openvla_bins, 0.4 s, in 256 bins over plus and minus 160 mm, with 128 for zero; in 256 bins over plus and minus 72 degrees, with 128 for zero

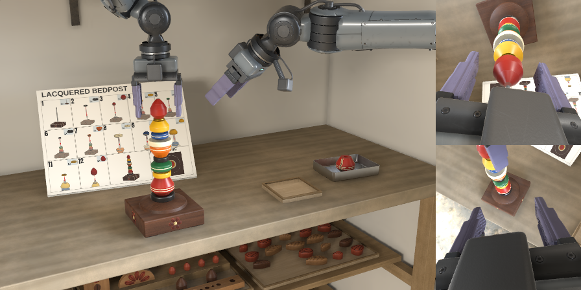R 9 -113 1159, -61 59 53, 47 -27 84, 72. L -136 -78 1218, 2 95 31, -100 2 0, 80. Base. Camera 566, -2 -95 -30

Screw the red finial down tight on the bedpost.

143 130 120 128 128 128 194 128 119 125 128 113 123 217 128 128 128
